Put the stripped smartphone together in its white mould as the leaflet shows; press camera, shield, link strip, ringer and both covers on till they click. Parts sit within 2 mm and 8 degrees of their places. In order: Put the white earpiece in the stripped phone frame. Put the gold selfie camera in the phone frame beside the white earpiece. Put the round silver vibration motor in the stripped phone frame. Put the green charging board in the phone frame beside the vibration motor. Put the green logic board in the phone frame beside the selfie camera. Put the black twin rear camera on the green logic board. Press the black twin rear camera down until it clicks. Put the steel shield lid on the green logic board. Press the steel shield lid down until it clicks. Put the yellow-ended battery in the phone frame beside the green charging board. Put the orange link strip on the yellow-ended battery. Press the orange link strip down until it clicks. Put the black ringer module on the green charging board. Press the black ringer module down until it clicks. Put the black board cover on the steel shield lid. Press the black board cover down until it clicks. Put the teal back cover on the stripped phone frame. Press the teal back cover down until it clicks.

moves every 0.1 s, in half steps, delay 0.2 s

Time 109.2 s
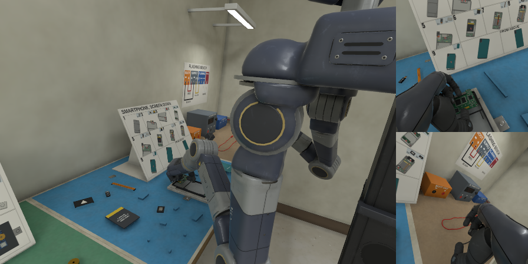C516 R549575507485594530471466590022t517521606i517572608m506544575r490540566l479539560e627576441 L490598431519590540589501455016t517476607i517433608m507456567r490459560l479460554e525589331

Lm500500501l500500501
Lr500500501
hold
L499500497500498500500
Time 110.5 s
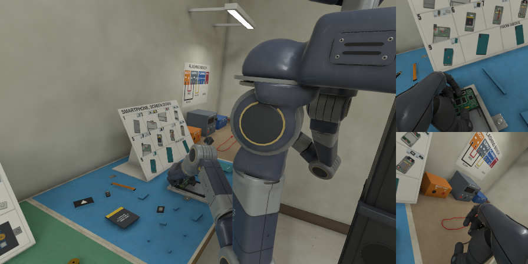C516 R549575507485594530471466590022t517521606i517572608m506544575r490540566l479539560e627576441 L490602432521589541590500456016t517476607i518433608m507456567r490458560l478460554e527589330

Lt499500500i500501500
Lt500502500i500498500
Lt500503500i500497500
Lt499505500i499493500m500500501r500500501
Lt499502500m500501504r500501503l500501502
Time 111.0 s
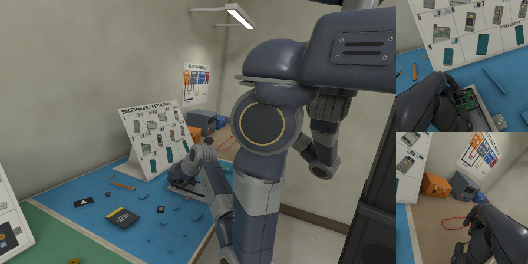C516 R549575507485594530471466590022t517521606i517572608m506544575r490540566l479539560e627576441 L490602432521589541590500456018t517477607i518432609m507456567r490458560l478460554e527589330

Li499496500l501501503
Li499497500m500500503
L498496499i499496500r500500501
L498492499
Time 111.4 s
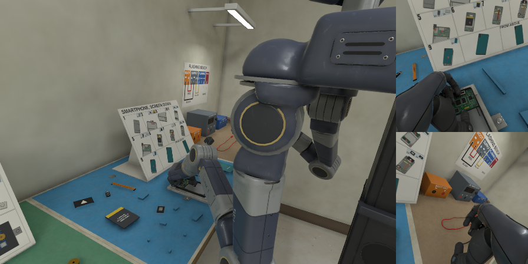C516 R549575507484594530471466590022t517521606i517572608m506544575r490540566l479539560e627576441 L491602432521589541590500455022t516480607i517429608m506457571r490459563l479461557e527589330

L502482497r500500501
L511468493i500501500m500500501r500500502l500500501
L513468491m500500502l500500502
L509484494
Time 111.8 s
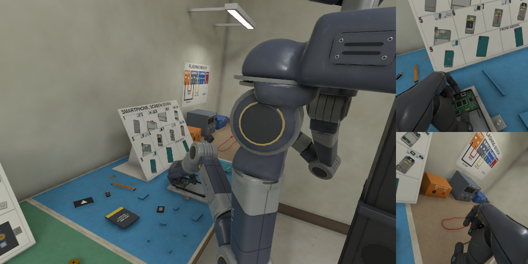C516 R549576507485594530471466590022t517521606i517572608m506544575r490540566l479539560e627576441 L491599432521589541590500456024t516479607i516425608m506456572r490459564l479461557e526589331

L502496497r500501501
Lm500500501
hold
hold
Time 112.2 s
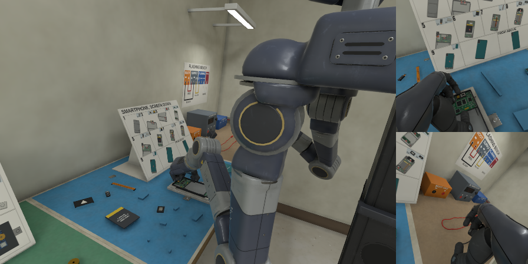C516 R549575507485594530471466590022t517521606i517572608m506544575r490540566l479539560e627576441 L492596431521589541590500456023t516479607i516427608m506456574r490460566l479461559e525589331

L489490495498496503500t501496500i501504500
L478482491495492508500t501495500i501505500
L462480485490484515500i501505500
L448482481486474522500i500505500
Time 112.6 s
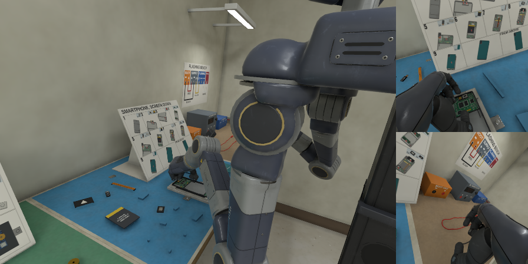C516 R549575507485594530471466590022t517521606i517572608m506544575r490540566l479539560e627576441 L490595430518590540591501458020t517478607i517429608m506456574r490460566l479461559e524589332

L434482477486464526500e451494526
L423486475487454525500t500498500e450492527
L414492471492448516500t500498500e456492529
L411496469500448507500t500500499i500502499e460490529
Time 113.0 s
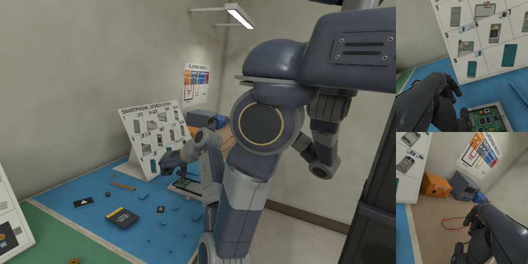C516 R549575507485594530471466590022t517521606i517572608m506544575r490540566l479539560e627576441 L477591426494594533597513478014t517474607i517434608m506456574r490460566l479461559e516588336

L404500468502448497500t500495497i501507497m500500498r500499498l500500499
L401506466505450489500t500499499i500502499m499500500r499500500l500501500
L401512466504452483500t501494498i501504498m500500498r500500499l500500499
L401518466503456481500t500501501i499496501m500500501r500500501l500500501
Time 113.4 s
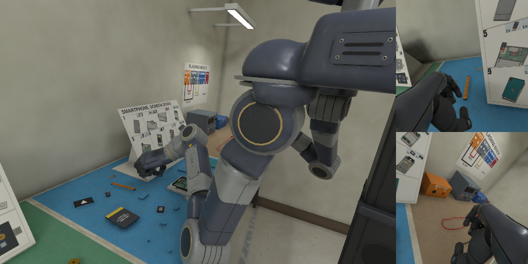C516 R549575507485594530471466590022t517521606i517572608m506544575r490540566l479539560e627576441 L455591420480594526597515518008t517471605i518438606m506456573r490460565l479461559e506586342

L409524468502464482500r500500501
L422530470499474487500i499496502
L444528476498486492500
L467522484499494497500
